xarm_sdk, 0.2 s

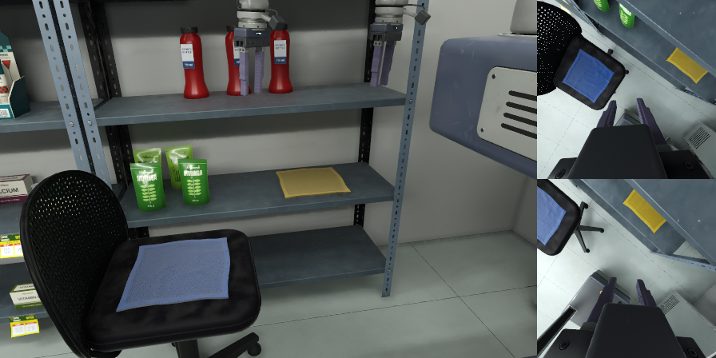R 638 93 882, 3 5 -100, 56 -83 -3, 36. L 635 424 882, 3 7 -100, 63 -77 -3, 36. Camera -247 513 1028, 91 -13 -40, -15 -99 -3
right.set_servo_cartesian([638.4, 92.9, 881.9, -178.5, -3.3, 34.2])
right.set_gripper_position(385)
left.set_servo_cartesian([634.8, 424.4, 881.9, -178.3, -3.9, 39.2])
left.set_gripper_position(385)

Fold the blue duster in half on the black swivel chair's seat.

right.set_servo_cartesian([634.1, 146.9, 882.8, -178.2, -4.3, 40.7])
left.set_servo_cartesian([633.0, 463.1, 882.6, -178.0, -4.5, 45.2])
